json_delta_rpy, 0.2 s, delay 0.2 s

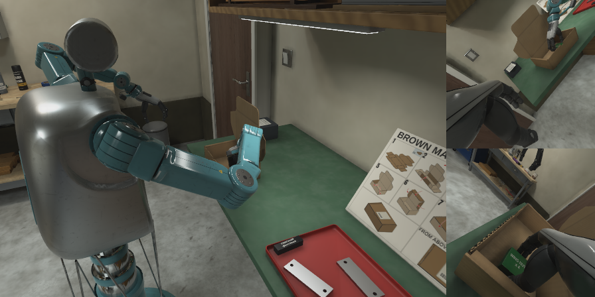R 524 -45 870, 0 0 -100, 25 97 0, 50, tips 15 14 124, 21 79 126, 4 79 125. L 388 382 1004, 5 -2 -100, -90 42 -5, 60, tips 15 -10 124, 21 -84 125, 4 -85 125. Base. Camera -89 -862 1496, 50 74 -46, 81 -58 -5

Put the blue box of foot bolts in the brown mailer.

{"right": {"position": {"x": 0.0, "y": 0.0, "z": 8.0}, "grip": 0.55}}
